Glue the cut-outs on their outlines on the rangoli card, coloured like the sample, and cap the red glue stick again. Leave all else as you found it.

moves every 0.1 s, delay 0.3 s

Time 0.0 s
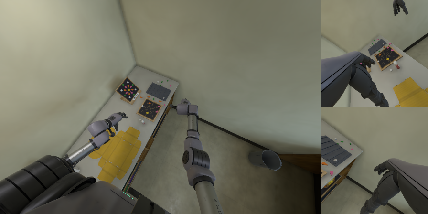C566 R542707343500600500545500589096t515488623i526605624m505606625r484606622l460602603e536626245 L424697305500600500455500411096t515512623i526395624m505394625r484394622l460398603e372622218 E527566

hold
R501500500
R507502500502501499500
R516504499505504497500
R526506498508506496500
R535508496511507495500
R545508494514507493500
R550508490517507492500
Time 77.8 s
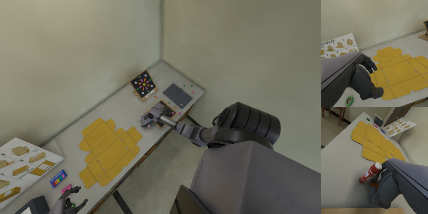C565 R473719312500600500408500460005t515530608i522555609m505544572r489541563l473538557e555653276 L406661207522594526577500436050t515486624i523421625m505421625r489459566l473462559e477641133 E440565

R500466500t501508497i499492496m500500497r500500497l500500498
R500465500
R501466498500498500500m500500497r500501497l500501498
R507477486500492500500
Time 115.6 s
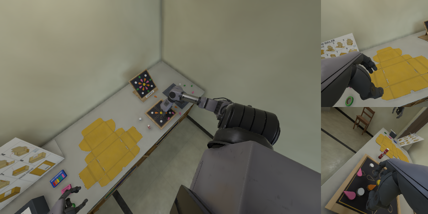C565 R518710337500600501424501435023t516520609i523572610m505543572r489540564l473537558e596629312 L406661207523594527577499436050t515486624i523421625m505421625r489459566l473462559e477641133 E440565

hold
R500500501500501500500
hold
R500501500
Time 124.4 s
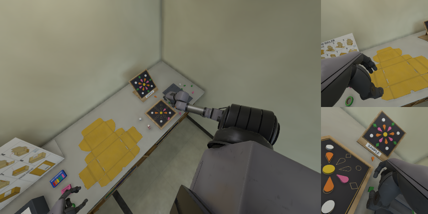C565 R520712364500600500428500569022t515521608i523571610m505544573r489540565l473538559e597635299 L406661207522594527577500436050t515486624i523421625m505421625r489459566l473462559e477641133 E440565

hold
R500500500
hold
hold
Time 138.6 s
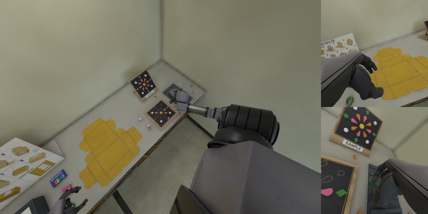C565 R521702361501600501453500588003t515531609i522555610m505545563r488542556l472539552e599636295 L406661207522594526577499436050t515486624i523421625m505421625r489459566l473462559e477641133 E440565

R463495453500475500500
R462495453500475500500
R462496453499475500500
R463496454499475500500
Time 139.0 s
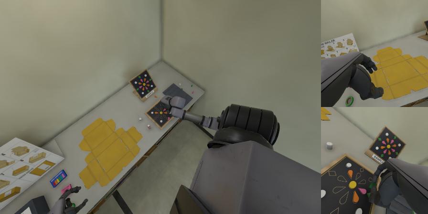C565 R506700341500600501426500567004t515531609i522555610m505545563r488542556l472540552e592643281 L406661207522594526577499436050t515486624i523421625m505421625r489459566l473462559e477641133 E440565

R463497454499475500500
R463498454499476500500
R465498457499478500500
R471499465499481500500
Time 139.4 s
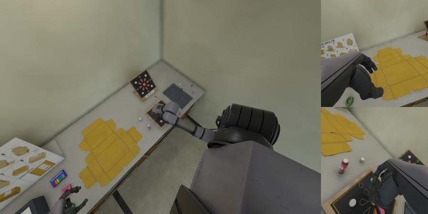C565 R490698322501600501407500536004t515531609i522555610m505545563r488542556l472540552e578650266 L406661207522594526577499436050t515486624i523421625m505421625r489459566l473462559e477641133 E440565

R482505477499487500500
R491509488499493500500
R497508496
R499505499
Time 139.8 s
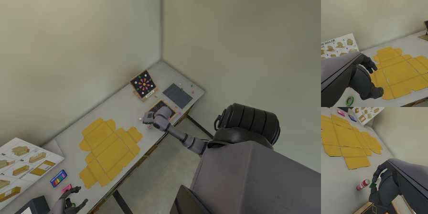C565 R478698306500600501400500510004t515531609i522555610m505545563r488542556l472540552e564651254 L406661207522594526577500436050t515486624i523421625m505421625r489459566l473462559e477641133 E440565

hold
R501503500
R502500500
R502497501
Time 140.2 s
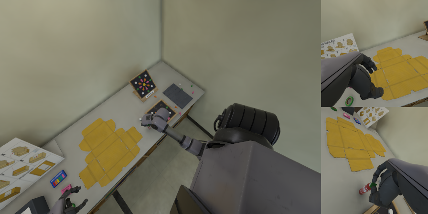C565 R477700305500600500400500507004t515531608i522555610m505545563r488542556l472540552e562652254 L406661207522594526577500436050t515486624i523421625m505421625r489459566l473462559e477641133 E440565

R502494506
R503493514
R507498528500499500500
R510504540500498500500
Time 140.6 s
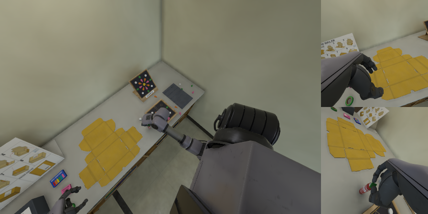C565 R478699306500600500400500507004t515531609i522555610m505545563r488542556l472540552e563652255 L406661207522594526577499436050t515486624i523421625m505421625r489459566l473462559e477641133 E440565

R512509548500497500500
R512513550
R513516551500498501500
R512518550501498501500
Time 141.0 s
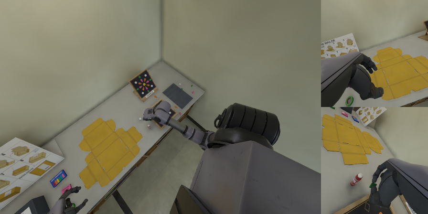C565 R481700321501600500400501505004t515531609i522555610m505545563r488542556l472540552e570651275 L406661207522594527577500436050t515486624i523421625m505421625r489459566l473462559e477641133 E440565

R511519546501498500500
R509518540500498500500
R507514528
R505511518t502509497r500501500l500501499
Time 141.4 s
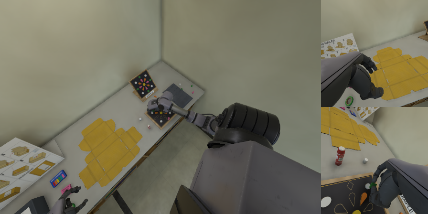C565 R486707342500600500400500502004t515531609i522555610m505545563r488542556l472540552e573647295 L406661207522594526577500436050t515486624i523421625m505421625r489459566l473462559e477641133 E440565

R503507508
hold
hold
hold
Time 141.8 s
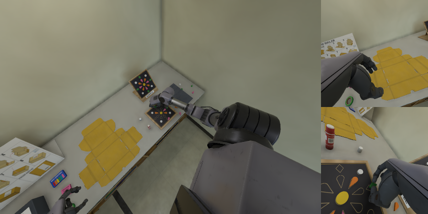C565 R488712351500600500400500501004t515531609i522555610m505545563r488543556l472540551e571644302 L406661207522594526577500436050t515486624i523421625m505421625r489459566l473462559e477641133 E440565

hold
R499504500500497500500
R498508500500496500500
R498509500500497500500
R500508499
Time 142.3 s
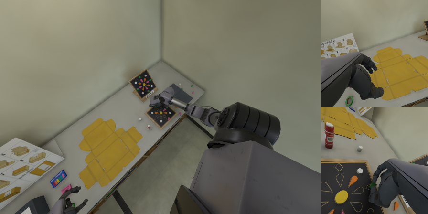C565 R488712351500600500400500500004t515531609i522555610m505545563r488543556l472541551e571644302 L406661207522594526577500436050t515486624i523421625m505421625r489459566l473462559e477641133 E440565

R500507499
R500506500
hold
hold
